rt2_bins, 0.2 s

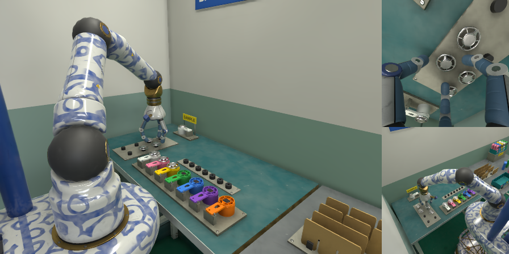R 443 348 47, 0 0 -100, -15 99 0, 65, tips 0 -41 147, 35 20 147, -35 20 146. Base. Camera -41 -468 416, 61 73 -32, 77 -64 -1

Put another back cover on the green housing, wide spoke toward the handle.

0 127 128 112 126 126 123 157 128 132 128 124 125 128 131 126 128 128 128 128
